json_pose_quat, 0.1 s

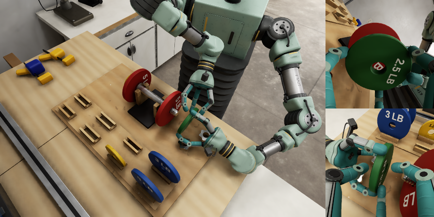R 466 35 134, 79 11 -60, -12 -94 -33, 50, tips 0 -31 146, 28 16 146, -28 21 147. L 500 37 102, -19 -97 15, 4 15 99, 113, tips 0 63 147, 56 -36 146, -55 -34 146. Base. Camera 910 119 738, -53 -26 -81, -45 89 1
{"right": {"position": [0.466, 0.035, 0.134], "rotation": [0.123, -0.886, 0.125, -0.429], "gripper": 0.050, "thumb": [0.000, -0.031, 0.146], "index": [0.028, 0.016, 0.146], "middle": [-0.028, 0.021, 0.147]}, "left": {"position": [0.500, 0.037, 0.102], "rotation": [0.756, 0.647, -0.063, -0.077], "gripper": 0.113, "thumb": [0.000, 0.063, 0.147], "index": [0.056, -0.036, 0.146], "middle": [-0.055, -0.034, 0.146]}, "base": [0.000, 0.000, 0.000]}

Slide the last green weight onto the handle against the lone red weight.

{"right": {"position": [0.430, 0.042, 0.169], "rotation": [0.114, -0.890, 0.114, -0.427], "gripper": 0.048, "thumb": [0.000, -0.031, 0.147], "index": [0.026, 0.016, 0.147], "middle": [-0.031, 0.012, 0.147]}, "left": {"position": [0.499, 0.033, 0.104], "rotation": [0.754, 0.649, -0.065, -0.077], "gripper": 0.098, "thumb": [0.000, 0.034, 0.146], "index": [0.014, -0.008, 0.140], "middle": [-0.015, -0.009, 0.140]}}
